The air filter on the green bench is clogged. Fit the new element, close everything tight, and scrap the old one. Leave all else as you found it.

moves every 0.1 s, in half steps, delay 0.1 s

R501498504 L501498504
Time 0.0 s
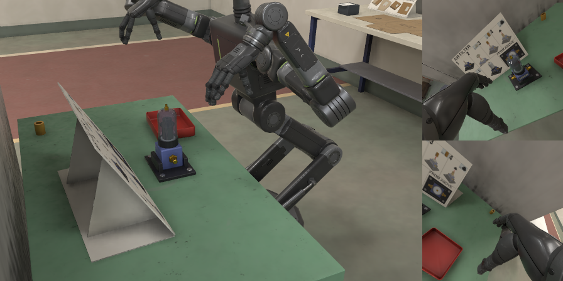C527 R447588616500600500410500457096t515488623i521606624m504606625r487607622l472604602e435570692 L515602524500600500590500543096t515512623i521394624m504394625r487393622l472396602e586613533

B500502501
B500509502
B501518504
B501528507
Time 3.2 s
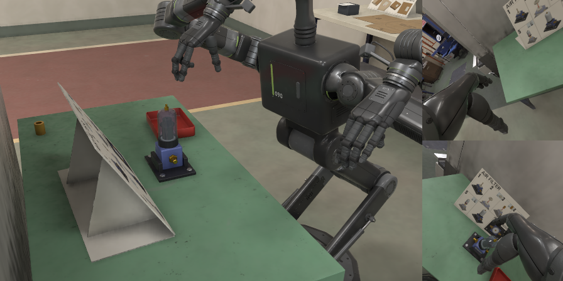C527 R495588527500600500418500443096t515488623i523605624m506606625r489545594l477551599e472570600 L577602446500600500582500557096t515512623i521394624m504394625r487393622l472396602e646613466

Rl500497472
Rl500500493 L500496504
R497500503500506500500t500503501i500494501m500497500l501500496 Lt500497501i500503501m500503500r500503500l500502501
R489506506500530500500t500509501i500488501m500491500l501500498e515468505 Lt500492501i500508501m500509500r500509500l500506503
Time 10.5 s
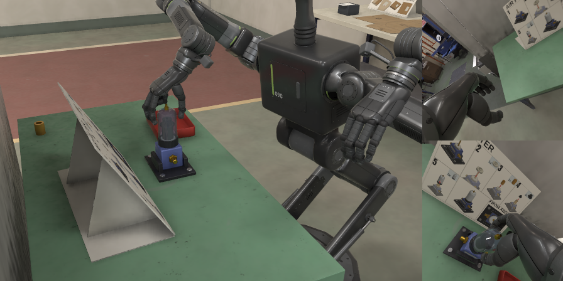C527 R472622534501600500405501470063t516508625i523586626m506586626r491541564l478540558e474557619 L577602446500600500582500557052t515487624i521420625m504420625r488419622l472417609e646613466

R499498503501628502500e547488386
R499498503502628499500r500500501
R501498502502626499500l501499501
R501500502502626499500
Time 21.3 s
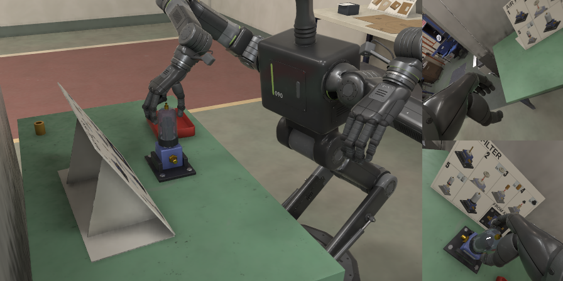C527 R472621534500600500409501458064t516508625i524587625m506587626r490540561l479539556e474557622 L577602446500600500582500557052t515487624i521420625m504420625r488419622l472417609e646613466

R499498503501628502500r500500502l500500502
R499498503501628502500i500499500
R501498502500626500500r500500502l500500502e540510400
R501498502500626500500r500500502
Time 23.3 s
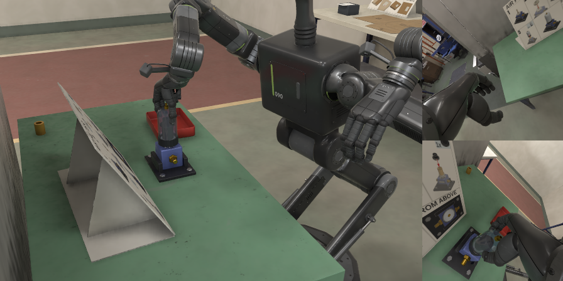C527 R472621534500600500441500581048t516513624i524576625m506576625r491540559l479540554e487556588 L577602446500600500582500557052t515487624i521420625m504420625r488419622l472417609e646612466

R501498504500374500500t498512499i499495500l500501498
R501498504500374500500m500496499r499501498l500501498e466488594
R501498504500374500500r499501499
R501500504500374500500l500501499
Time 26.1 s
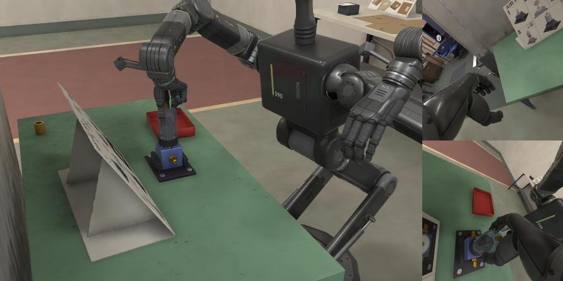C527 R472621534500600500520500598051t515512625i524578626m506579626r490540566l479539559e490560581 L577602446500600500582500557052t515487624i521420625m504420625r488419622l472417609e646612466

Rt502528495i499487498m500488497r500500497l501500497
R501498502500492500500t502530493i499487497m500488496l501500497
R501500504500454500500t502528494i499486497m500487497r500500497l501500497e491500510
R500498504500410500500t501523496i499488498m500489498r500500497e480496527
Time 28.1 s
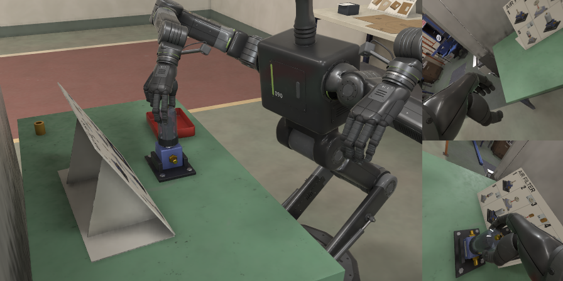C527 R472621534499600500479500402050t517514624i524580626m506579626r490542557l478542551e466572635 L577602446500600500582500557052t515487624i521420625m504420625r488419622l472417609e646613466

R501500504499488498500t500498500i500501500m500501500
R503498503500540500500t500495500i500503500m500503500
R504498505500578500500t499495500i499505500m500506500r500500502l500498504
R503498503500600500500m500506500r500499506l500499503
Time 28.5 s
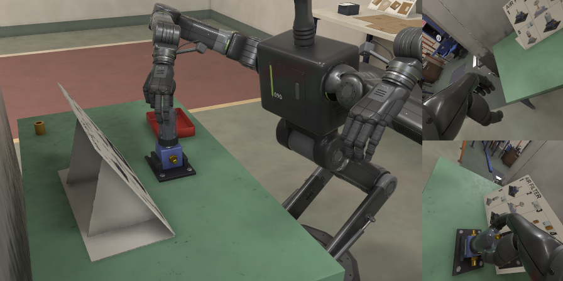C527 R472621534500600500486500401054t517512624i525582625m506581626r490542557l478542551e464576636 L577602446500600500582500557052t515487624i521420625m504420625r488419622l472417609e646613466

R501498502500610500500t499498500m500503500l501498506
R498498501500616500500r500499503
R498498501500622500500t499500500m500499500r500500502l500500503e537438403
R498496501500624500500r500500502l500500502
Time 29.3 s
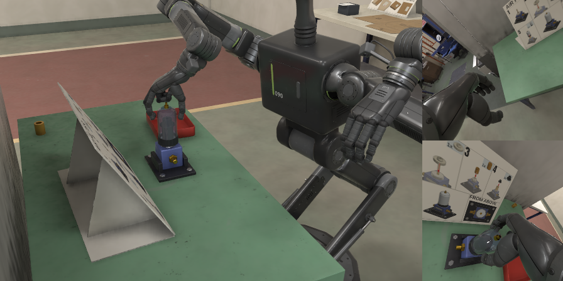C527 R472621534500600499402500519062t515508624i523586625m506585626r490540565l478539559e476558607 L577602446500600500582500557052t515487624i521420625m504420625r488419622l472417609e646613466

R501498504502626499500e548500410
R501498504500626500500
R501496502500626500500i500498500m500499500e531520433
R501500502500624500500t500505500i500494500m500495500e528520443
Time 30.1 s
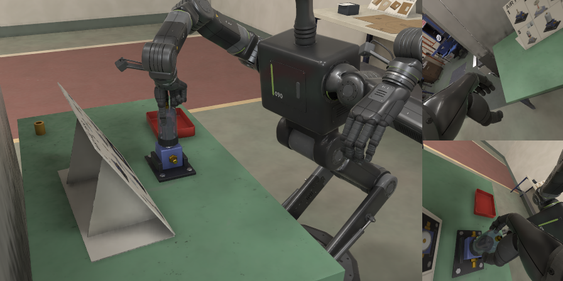C527 R472621534500600500517500599053t515512624i523579625m506580626r490540566l478539559e490560581 L577602446500600500582500557052t515487624i521420625m504420625r488419622l472417609e646612466

Rt501520497i499491499m500491497r500500497l501500498
R501498504497500499500t502532493i499486498m499486496
Rt502530494r500500497l501500497
Rt502528494i499486498r500500497
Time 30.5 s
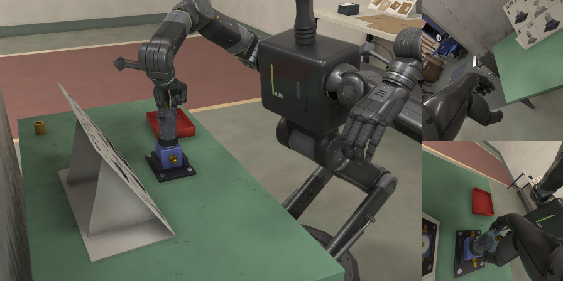C527 R472621533500600500520500598047t515515624i524576625m506577625r490540564l479539558e490560580 L577602446500600500582500557052t515487624i521420625m504420625r488419622l472417609e646612466

R501498504500490500500t502522496i499489499m500490498l500500498
R501500504500450500500t501519497i499492499m500492499r500500497l500500498e488502513
R501498504500406500500t501516498i499493499m500494499r500500497l500500498e479496529
R501498504500382500500t499513498i499495499m500495499l500501498
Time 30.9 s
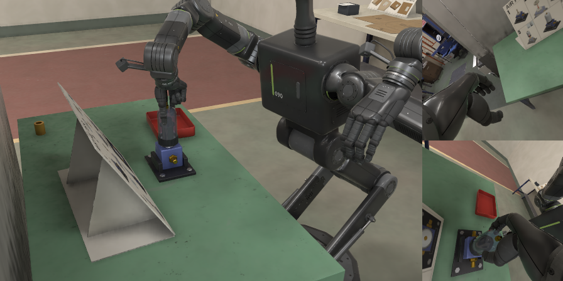C527 R472621534500600500501500600048t516514624i524576625m506577625r490540560l479539555e489560581 L577602446500600500582500557052t515487624i521420625m504420625r488419622l472417609e646612466

R501498504500374500500t499511499m500496499r500501497l500501498
R501498504500372500500t498510499i500496499l500501498
R501498504500374500500t498511499l500501498
R501498504500374500500t497512498i500495499r499501499
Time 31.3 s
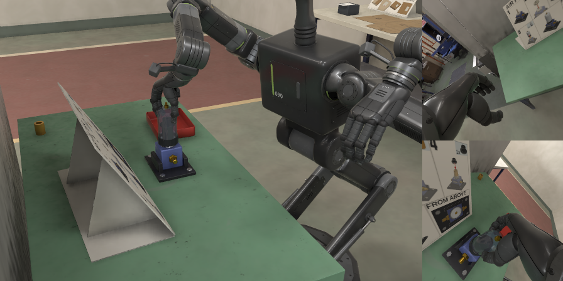C527 R472621534500600500427500569049t517513624i524577625m506577625r491541557l479541552e486556591 L577602446500600500582500557052t515487624i521420625m504420625r488419622l472417609e646612466

R501500504500374500500t497514498m500495499l500501499
R502498506500372500500i499494500r499501499
R502498506500374500500t497515498i499493500m500494499r500502499
R502498506500374500500
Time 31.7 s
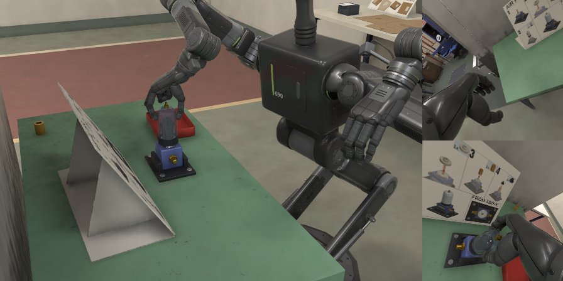C527 R472621533500600501400500493048t516514624i524577625m506577625r490542556l478542551e479554608 L577602446500600500582500557052t515487624i521420625m504420625r488419622l472417609e646612466

R502498506499376498500i499492499e455548608
R500498506497380499500t498513499
R500498504497386499500t500511499i499493499
R501498504499392498500
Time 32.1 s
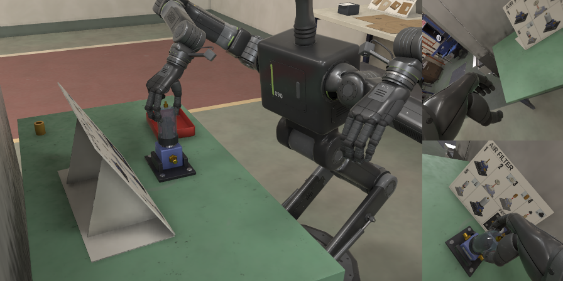C527 R472620534500600501436500423048t514514624i524577625m506578625r490543556l478542551e470562628 L577602446500600500582500557052t515487624i521420625m504420625r488419622l472417609e646613466

R501498504499396498500t500511499i499494499m500494499
R501496504497412499500t500510499e473572519
R500494504497446499500
R500492504t501510499
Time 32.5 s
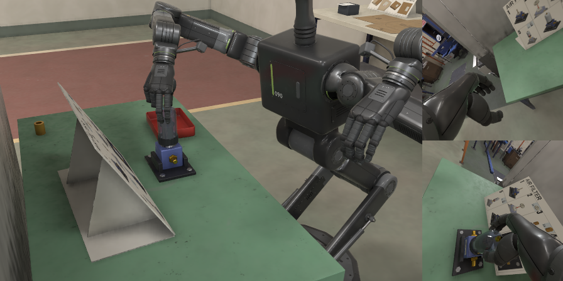C527 R472620534500600500493500400048t514514625i523577625m506578625r490543556l478542551e464575636 L577602446500600500582500557052t515487624i521420625m504420625r488419622l472417609e646613466

hold
hold
hold
hold
R499480503500504500500
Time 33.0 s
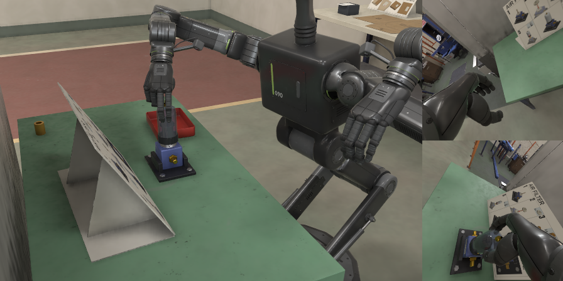C527 R472620534500600500497500400048t514514625i523577625m506578625r490543556l478542551e463578636 L577602446500600500582500557052t515487624i521420625m504420625r488419622l472417609e646613466

R499458503500510500500
R501432502500522500500
R503418503500530500500
R503410501501536502500
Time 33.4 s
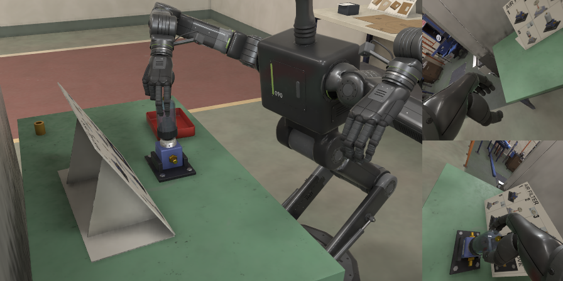C527 R472613534500600500490500400048t514514625i523577625m506578626r490543556l478542551e465575636 L577602446500600500582500557052t515487624i521420625m504420625r488419622l472417609e646613466

R506414493501538502500
R527440464500540500500e532434454
R550472432500540500500
R562512415500540500500
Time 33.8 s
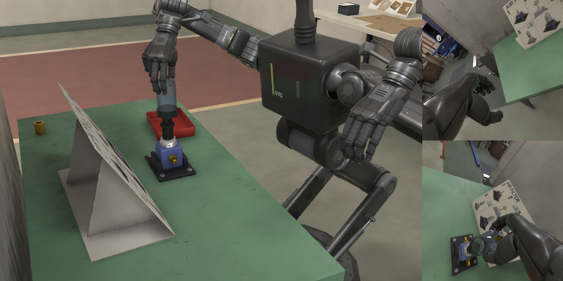C527 R474598531500600500466500406048t514514625i523577625m506578625r490543556l478542551e469564631 L577602446500600500582500557052t515487624i521420625m504420625r488419622l472417609e646613466

R562542415500542500500t501511499
R556572426500542500500
R548588435500542500500
R543600443498542501500e540498395
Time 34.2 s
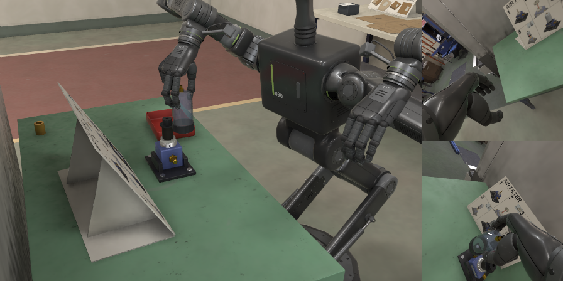C527 R485605515500600501442501419048t514514625i523577625m506578626r490543556l478542551e476556612 L577602446500600500582500557052t515487624i521420625m504420625r488419622l472417609e646613466

R539602449498542501500
R529602464498540501500
R518596479500538500500
R506586493500532500500
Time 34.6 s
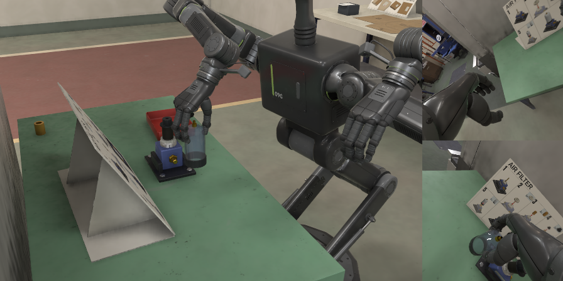C527 R493624505500600501422500437048t514514625i523577625m506578626r490543556l478542551e483557593 L577602446500600500582500557052t515487624i521420625m504420625r488419622l472417609e646612466

R503570501498524501500
R501548504498514501500
R501532504
hold
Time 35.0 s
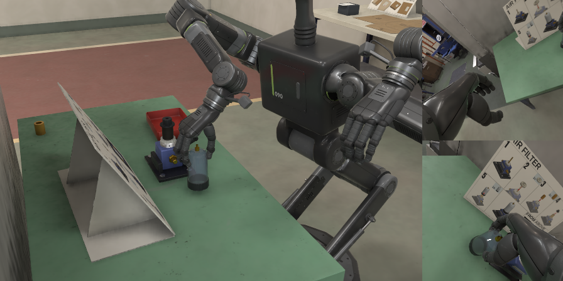C527 R494639504500600500413500452048t514514625i523577625m506578626r490543556l478542551e485563584 L577602446500600500582500557052t515487624i521420625m504420625r488419622l472417609e646612466

R501504504
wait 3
Rt501506500i500497500m500497500
R501498502t500499500i500499500m500499500
Ri500501500m500501500
Rt500498500i500502500m500502500
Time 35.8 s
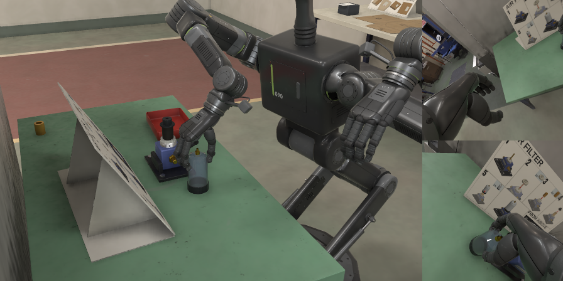C527 R494641503500600500412500452050t515512625i524577625m506578626r490543556l478542551e485564583 L577602446500600500582500557052t515487624i521420625m504420625r488419622l472417609e646612466

Rt500498500i500503500m500503500
R499494503500504500500t500498500i500503500m500503500
R499476503500522500500t500493500i500508500m500508500r500498504l500499503
R501454502498546501500i500508500m500508500r500499503e517502477
R503434501498566501500t501496500r500498507l501498506e515518467
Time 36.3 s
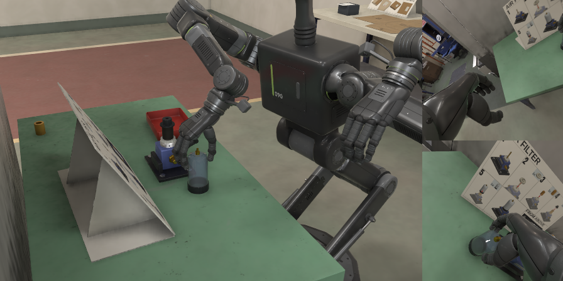C527 R493639504500600500409500460062t514508625i524584625m506584626r490542558l478541552e486563583 L577602446500600500582500557052t515487624i521420625m504420625r488419622l472417609e646612466

R501426504500576500500r500500504e514536456
R498424505502580499500r500500504l500500503e521538452
R493426511502584499500t500502500i500497500m500497500r500499504l500500503e534520453
R486434525500584500500t500507500i500491500m500491500e532504467
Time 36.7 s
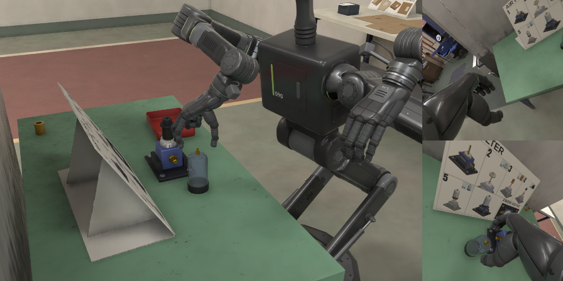C527 R493625504500600500400500508068t515505625i524588625m506588626r490542563l478540557e488568576 L577602446500600500582500557052t515487624i521420625m504420625r488419622l472417609e646612466

R475444541501584502500t500511500i500488500m500488500l501499502e529486485
R465462554500582500500t500510500i500495500m500495500e523470500
R458478560500582500500t500503500i500495500m500495500e525458505
R457486563500582500500t500503500e525456510
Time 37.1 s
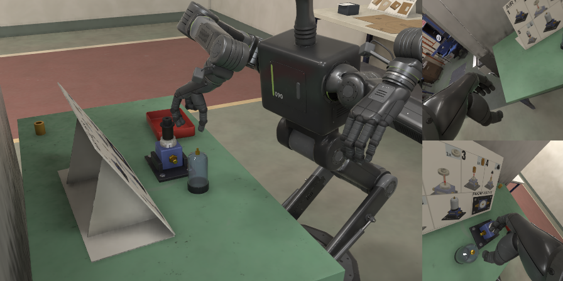C527 R488616511500600500420500560048t515516625i524578625m506579626r490540566l479539560e493566573 L577602446500600500582500557052t515487624i521420625m504420625r488419622l472417609e646612466

R456490565500582500500t500501499i500499500m500498499e521462511
R456488565500582500500t500510498i500496499m500495498r500500498l500500498e517468511
R456490565502582499500t500501500i500499500m500499500r499500500l500501500e512476510
R458492565502582499500t500506500i500496500m500496500r500500499l500500499e508482510
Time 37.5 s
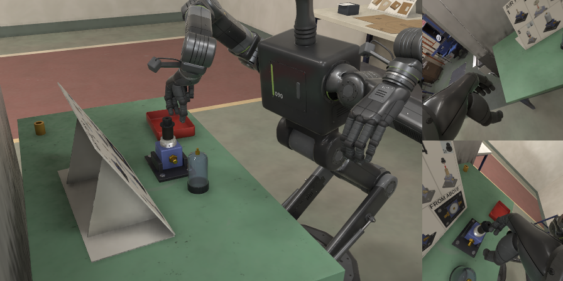C527 R480614523500600500463500593039t515521624i524574625m506574624r490540565l479539559e497558576 L577602446500600500582500557052t515487624i521420625m504420625r488419622l472417609e646612466

R459498562500578500500t500497501i500502501m500502501r500500501l500500501e500488511
R471516547500560500500e483504511
R483534528500540500500t500501500i500497500m500498500e469520509
R494546513502526499500t500508500i500490500m500491500e463534505
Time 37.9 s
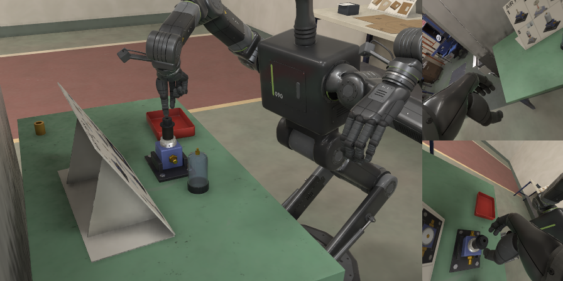C527 R473616533500600500509500600041t515519624i524575626m506575625r490540566l479539559e496555579 L577602446500600500582500557052t515487624i521420625m504420625r488419622l472417609e646612466

R498544507500520500500t500512500i500487500m500488500e466534500
R501528504t500503500i500497500m500497500e479522501
Rt500509498i499496499m500497499r500500499l500500499
Rt502519494i499492497m500494497r500500497l501500497
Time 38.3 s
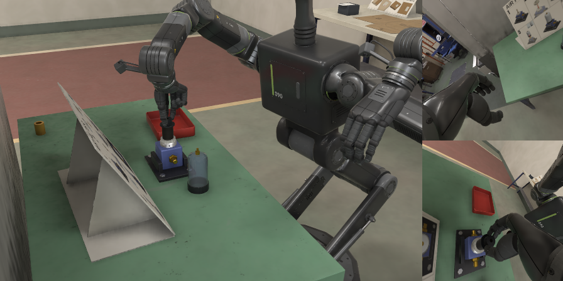C527 R472623533500600500520500598024t515526625i524565626m506566625r490540566l479539560e490561580 L577602446500600500582500557052t515487624i521420625m504420625r488419622l472417609e646612466

Rt503530488i498486495m500487494
Rt503530488i498486495r500500497
R500496504500492500500t503531488i498485495m499488495r500500497l501500498
R500496504500476500500l501500498e493504505
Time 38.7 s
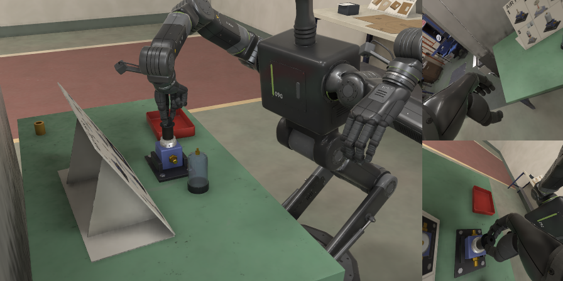C527 R472623533500600500520500598019t516529624i523563625m507563624r490540563l479539557e490561580 L577602446500600500582500557052t515487624i521420625m504420625r488419622l472417609e646612466

R500498506500448500500r500500497l500500498e481506513
R500498504500416500500t503529489m500489496r500500497l500500498e476502526
R500498504500392500500t502528489i498487495m500490496l500500498
R500496504500382500500t502526490i498488496m500491497r500501498l500501498
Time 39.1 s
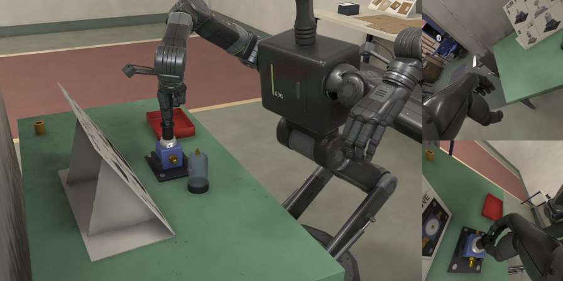C527 R472623533500600500481500598018t516530624i524563625m506563624r490540559l479539554e487561583 L577602446500600500582500557052t515487624i521420625m504420625r488419622l472417609e646612466

R500496504500380500500t502525491r500501498
R500498504500380500500t502524491m500492497l500501499
R500498504500380500500i498489496r500501499l500501499
R500498504500380500500t502523492
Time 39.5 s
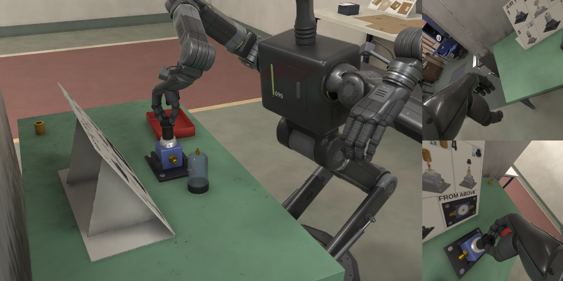C527 R472623533500600500417500555019t516529624i524563625m506563624r490541557l479540552e484556593 L577602446500600500582500557052t515487624i521420625m504420625r488419622l472417609e646612466

R501498504500380500500t501519494i498491497m500494497r499501499l500501499
R501498502500380500500t500516495i499493498m500496498r499501499
R501498502498378501500t500514496i499493498
R501498504498380501500t500512497m500496499r500502499
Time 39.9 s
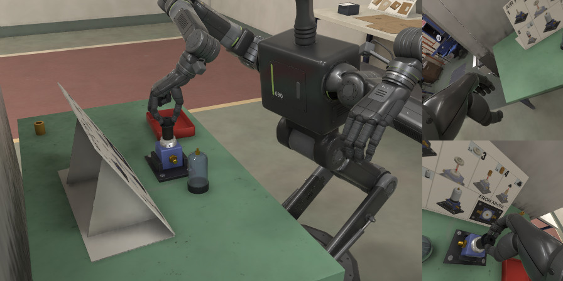C527 R472623533500600501402500480019t516529624i524564625m506564624r490542556l478542551e476556611 L577602446500600500582500557052t515487624i521420625m504420625r488419622l472417609e646612466

R501498504498380501500t500513497e461550602
R501498502500386500500t500513496
R501498502499402498500t500508498i499495499m500497499
R501498502497440499500t500501500i500499500m500499500r500499500
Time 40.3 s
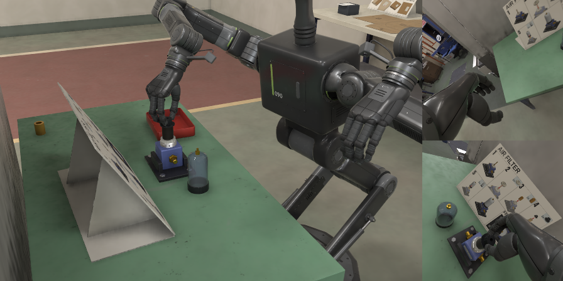C527 R472623533499600501444500417020t515530624i524564625m506564625r490543556l478542551e469565629 L577602446500600500582500557052t515487624i521420625m504420625r488419622l472417609e646613466

R501498502497488499500t500499500i500501500m500501500
R501498504500544500500t500499500i500502500m500502500
R501498504500584500500t500498500i500502500m500502500e525448448
R501498502500608500500t500498500i500503500m500502500
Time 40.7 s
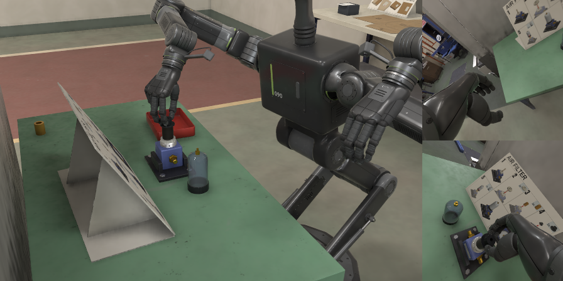C527 R472623534500600501443501418024t515528624i524566626m506566625r490542556l478542551e467568632 L577602446500600500582500557052t515487624i521420625m504420625r488419622l472417609e646613466

R501498502500620500500t500495500i500505500m500505500r500499502l500499502
R499498503500626500500i500504500r500498506l500499503e547450386
R499498503501628502500r500500505l501497504
R499496503501628502500r500499503l501499505
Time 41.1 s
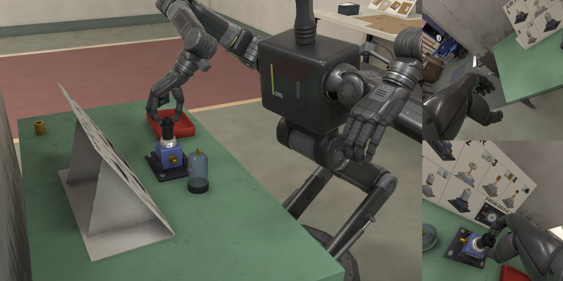C527 R472623533501600500402501482033t515523624i524571626m506571625r490541560l478540553e474558616 L577602446500600500582500557052t515487624i521420625m504420625r488419622l472417609e646613466

R501498502503628501500r500500502
R499498503502628499500r500500502l500500503e538512402
R501500502502626499500r500500502
R501498502500626500500r500500502l500500502
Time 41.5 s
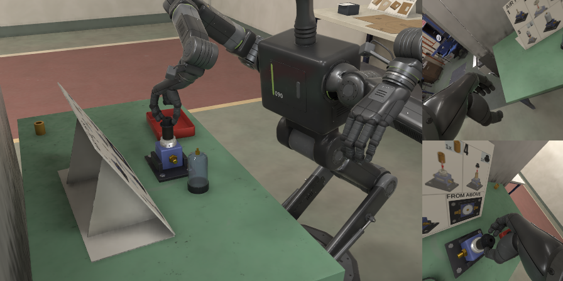C527 R472623533500600500421500561034t515523624i524571626m506571625r490541563l479539558e482556596 L577602446500600500582500557052t515487624i521420625m504420625r488419622l472417609e646612466

R501498504500626500500t500502500i500497500m500498500r500499503
R500498504500626500500t500505500i500494500m500496500e521524447
R500500504502620499500m500496500e530510455
R501496502500584500500t500504500i500494500m500496500
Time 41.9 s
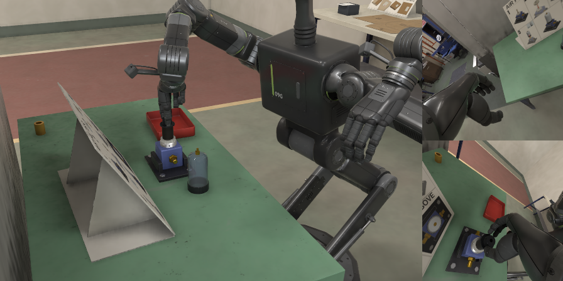C527 R472623534500600500493500600028t515525624i524567626m506569625r490540566l478539559e485562584 L577602446500600500582500557052t515487624i521420625m504420625r488419622l472417609e646612466

R503496501500538500500t500499500m500496500
Rm500496500
Rt501508498i499496498m500498499r500501499
Rt501513497i499494498m500497498r500500497l501500497
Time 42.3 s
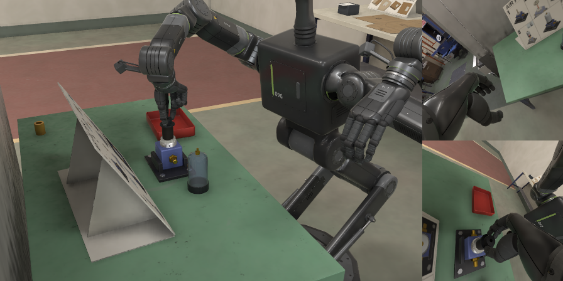C527 R472623533500600500520500598024t515525624i524564626m506564625r490540566l478539559e488563581 L577602446500600500582500557052t515487624i521420625m504420625r488419622l472417609e646612466

Ri499495498
R501498504500496500500t501512497i499494498m500497499r500500497
R502498506500458500500t501514497i499492498m500495499r500500497l501500498e494498507
R500498504500414500500t501516496i499491498r500500497l500500498
